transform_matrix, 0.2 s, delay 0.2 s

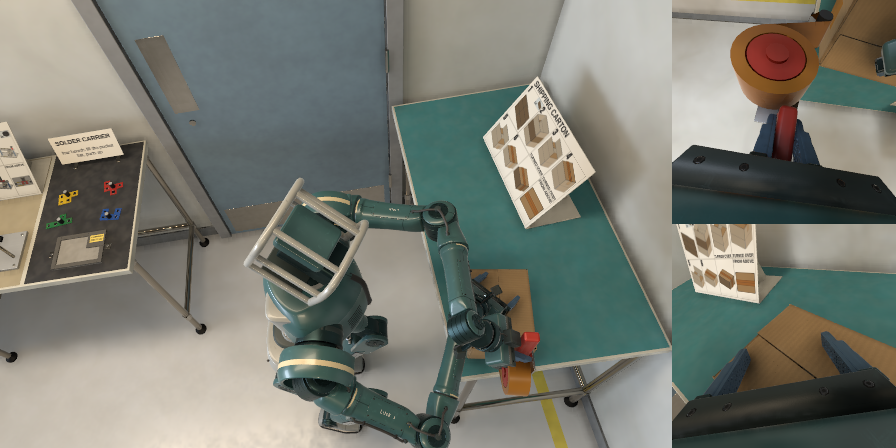R 529 106 120, 58 65 -49, 74 -67 1, 99. L 530 -138 307, 72 -1 -70, 1 100 -1, 22. Base. Camera 246 -497 1468, -13 51 -85, 99 8 -11
right matrix: 0.322 0.744 0.585 0.529 0.368 -0.668 0.647 0.106 0.872 0.007 -0.489 0.120; gripper: 0.099
left matrix: -0.697 0.009 0.717 0.530 0.002 1.000 -0.011 -0.138 -0.717 -0.006 -0.697 0.307; gripper: 0.022
base: 0.000 0.000 0.000

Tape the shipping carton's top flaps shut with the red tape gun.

right matrix: 0.337 0.743 0.579 0.530 0.380 -0.670 0.638 0.105 0.862 0.005 -0.508 0.106
left matrix: -0.700 -0.008 0.714 0.537 0.011 1.000 0.022 -0.128 -0.714 0.023 -0.699 0.244; gripper: 0.001
